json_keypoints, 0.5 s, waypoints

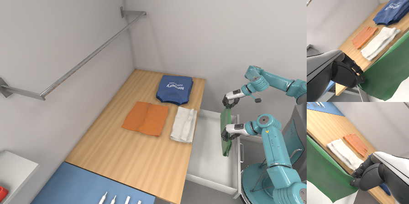R 514 -118 976, 5 0 -100, 100 4 5, 2, tips 15 34 125, 22 50 126, 5 51 126. L 512 124 975, 5 0 -100, -100 7 -5, 1, tips 16 -37 125, 21 -54 126, 1 -53 125. Base. Camera 702 689 1730, 26 -67 -69, -95 -31 -6
{"right": {"points": [507.6, -118.4, 1095.4, 502.8, -119.0, 975.1, 524.3, -118.0, 976.1], "thumb": [15.1, 34.2, 124.8], "index": [21.6, 50.3, 125.7], "middle": [4.9, 51.4, 126.1]}, "left": {"points": [506.6, 124.2, 1095.4, 501.4, 124.6, 975.0, 522.6, 123.0, 976.0], "thumb": [16.1, -36.9, 124.6], "index": [20.8, -53.7, 126.2], "middle": [1.5, -52.6, 125.2]}, "base": [0.0, 0.0, 0.000]}

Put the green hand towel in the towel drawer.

{"right": {"points": [442.2, -119.2, 1030.1, 433.3, -119.4, 910.0, 453.3, -118.4, 910.2], "thumb": [20.6, 74.5, 103.4], "index": [17.6, 23.0, 110.5], "middle": [5.0, 36.7, 117.5]}, "left": {"points": [444.8, 124.5, 1027.4, 435.4, 124.9, 907.4, 455.3, 123.4, 907.5], "thumb": [20.2, -76.4, 103.6], "index": [18.8, -25.3, 111.0], "middle": [4.8, -41.2, 118.2]}, "base": [0.3, 0.3, 0.000]}
